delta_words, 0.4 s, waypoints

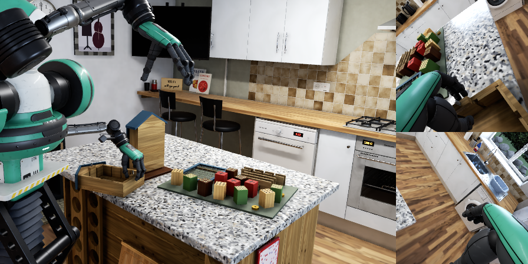R -75 82 921, 0 100 0, 97 0 -24, 96, tips 15 -12 123, 21 106 124, 4 106 125, -13 107 122, -28 104 102. L -252 545 1460, 0 100 -1, -93 0 36, 34, tips 15 -22 124, 24 -72 126, 6 -71 125, -10 -40 66, -21 -39 60. Base. Camera 608, 1 23 97, 100 -5 0

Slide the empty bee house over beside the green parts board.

R right 0 tipaway 0 L down 9 near 1 tipaway 0 open 1t500500500i500500500m500501500r500500500l501500499 B500500500
